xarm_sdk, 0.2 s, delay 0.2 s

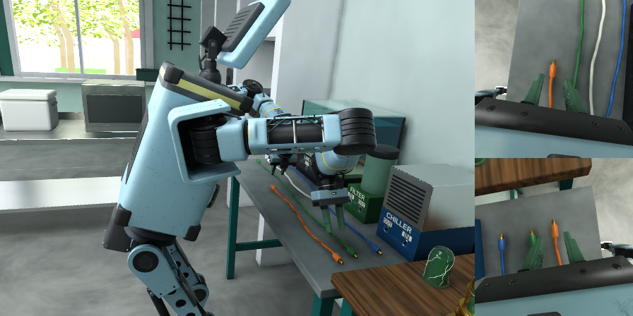R 451 -228 901, 5 -49 -87, -100 -10 0, 36. L 447 260 903, 4 50 -86, 100 -8 0, 36. Base. Camera -108 -1021 1415, 26 91 -31, 97 -25 6
right.set_servo_cartesian([451.0, -228.0, 900.8, -179.9, -29.7, -84.5])
right.set_gripper_position(277)
left.set_servo_cartesian([447.1, 259.6, 903.0, -179.9, -30.3, 85.6])
left.set_gripper_position(277)
base.move(0.0, 0.0, 0.0)

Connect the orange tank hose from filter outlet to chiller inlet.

right.set_servo_cartesian([456.2, -245.3, 852.6, -180.0, -29.7, -89.2])
left.set_servo_cartesian([449.9, 285.5, 855.5, -179.9, -30.3, 90.3])
base.move(0.1, 0.1, 0.0)
